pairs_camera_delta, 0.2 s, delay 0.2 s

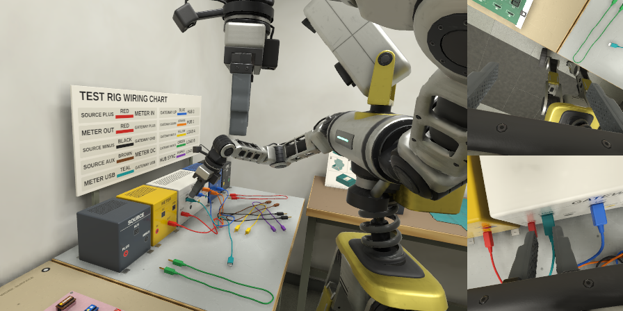R -140 134 964, -52 79 32, 33 -17 93, 20. L 10 -49 392, -6 98 20, 7 -20 98, 110. Base. Camera 453, 6 -98 -20

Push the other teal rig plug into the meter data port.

R: position x=+40 y=+7 z=-53 rotation rx=+1.5 ry=-22.7 rz=-4.5 | L: position x=+0 y=+0 z=+0 | base forward=+0 left=+0 turn_left=+0.0
